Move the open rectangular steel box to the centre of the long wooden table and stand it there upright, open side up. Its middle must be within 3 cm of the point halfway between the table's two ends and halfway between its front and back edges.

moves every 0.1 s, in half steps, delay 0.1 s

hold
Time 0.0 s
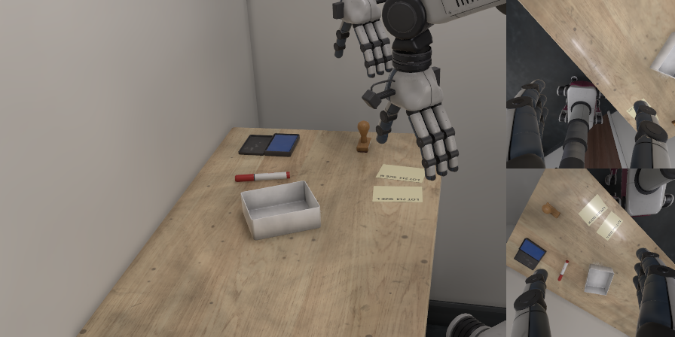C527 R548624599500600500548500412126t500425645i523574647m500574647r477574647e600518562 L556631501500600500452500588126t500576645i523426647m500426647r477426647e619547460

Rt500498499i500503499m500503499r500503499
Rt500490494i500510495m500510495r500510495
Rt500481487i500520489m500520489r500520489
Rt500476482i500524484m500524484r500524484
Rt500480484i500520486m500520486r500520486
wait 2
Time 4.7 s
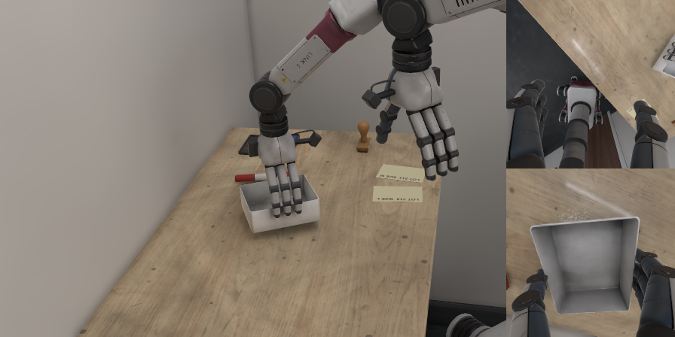C527 R499682565500600499520499402122t500426645i523566647m500566647r477566647e559573550 L556631501500600500452500588126t500576645i523426647m500426647r477426647e619547460

R486482410
R485496400
R486502397
R486504397
R485506400
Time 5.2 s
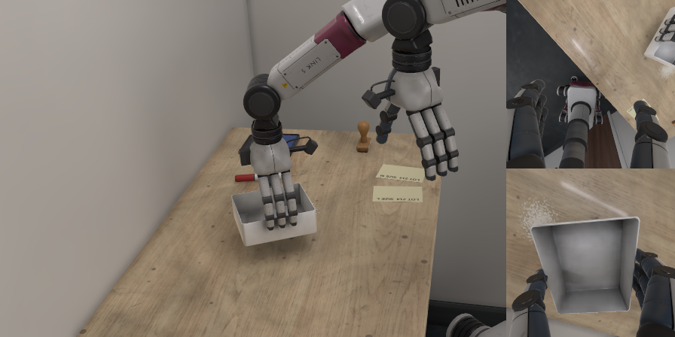C527 R496677542500600500520500402122t500426645i523566647m500566646r477566646e564578542 L556631501500600500452500588126t500576645i523426647m500426647r477426647e619547460

R488508415
R490508434
R494504464
R498500488
hold
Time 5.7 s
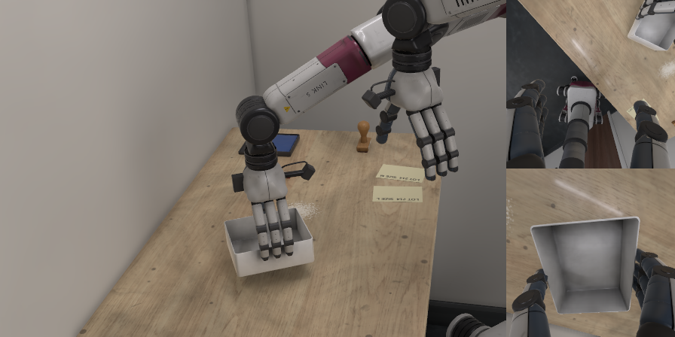C527 R493679522500600500520500402122t500426645i523566647m500566646r477566646e564589540 L556631501500600500452500588126t500576645i523426647m500426647r477426647e619547460

hold
R502516499
R503532497
R501536497
R499530498
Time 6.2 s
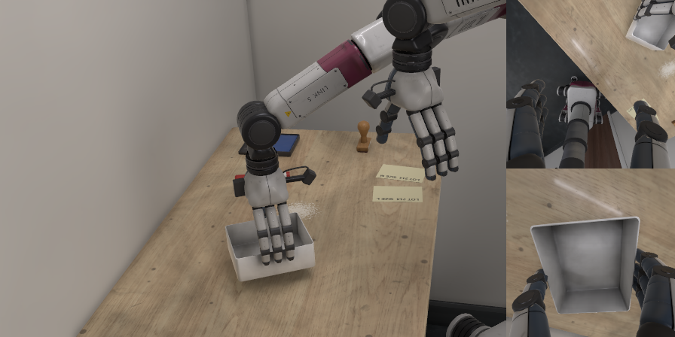C527 R493682522500600500520500402122t500426645i523566647m500566646r477566646e563591540 L556631501500600500452500588126t500576645i523426647m500426647r477426647e619547460

R500522500
R500516500t500510503i500494501m500494501r500495501
R500508500t500503501i500498500m500498500r500498500
R500504500t500499500i500501500m500501500r500501500
R500504500t500498499i500502500m500502500r500502500
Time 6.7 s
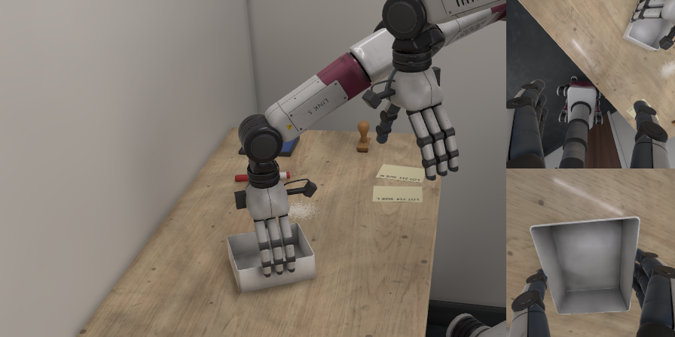C527 R493688522500600500520500402123t500426645i523566646m500567646r477567646e563596541 L556631501500600500452500588126t500576645i523426647m500426647r477426647e619547460

Rt500497499i500503500m500503500r500503500
Rt500496498i500504500m500504500r500504500
Rt500494497i500508499m500508499r500508499
Rt500497499
Rt500501500
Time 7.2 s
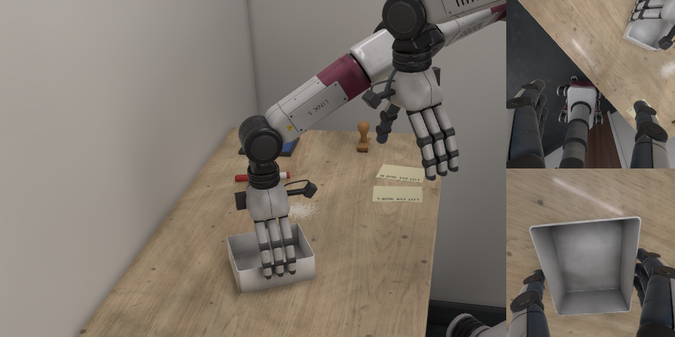C527 R493688522500600500520500402126t500421643i523573646m500573646r477573646e563596541 L556631501500600500452500588126t500576645i523426647m500426647r477426647e619547460

Rt500502501
Rt500498499i500504498m500504498r500504498
R500498500t500496498
R500490500t500496497i500505497m500504497r500504497
R503474501t500496497i500504497m500504497r500504497
R505452502
R510430505e516432484
